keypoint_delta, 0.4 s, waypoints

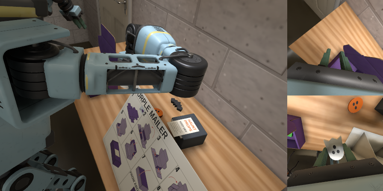R -41 493 623, -17 96 -21, 80 1 -59, 48. L -326 426 1035, 33 88 34, 87 -14 -47, 30. Base. Camera 677, 4 67 74, 100 -6 0

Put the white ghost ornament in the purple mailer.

R380512586501499500508508530 L500499500500501500500501500 B500500500
